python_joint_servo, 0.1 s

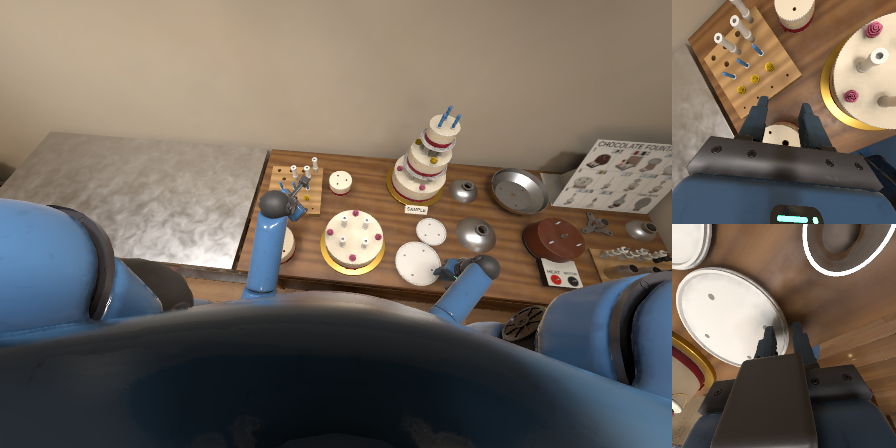R joints 42 -7 92 12 -88 -13, 330 -383 32, 10 18 -98, -48 -85 -21, 26. L joints -5 -9 126 0 -87 142, 470 180 232, 50 -5 -87, -61 -73 -31, 44. Torso joints 773. Base. Camera 91 6 917, 42 5 -90, 11 -99 0
right.servo_j([0.738, -0.117, 1.608, 0.202, -1.540, -0.231])
right.gripper.move(0.026)
left.servo_j([-0.092, -0.157, 2.203, 0.000, -1.521, 2.470])
left.gripper.move(0.044)
torso.move(0.773)
base.move(0.000, 0.000, 0.000)

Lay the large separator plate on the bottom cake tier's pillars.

right.servo_j([0.737, -0.114, 1.583, 0.201, -1.514, -0.235])
